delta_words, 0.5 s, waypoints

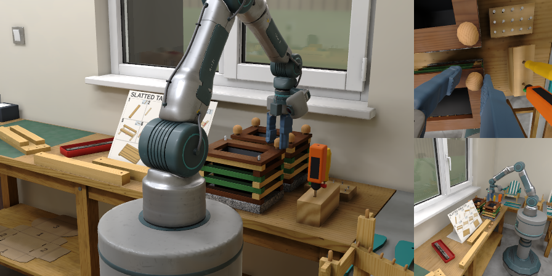R 238 461 1604, 0 100 -1, 57 0 -82, 43. Base. Camera 647, 0 27 96, 100 0 0

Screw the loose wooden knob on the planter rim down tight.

R left 1 cw 3 close 24 B500500500
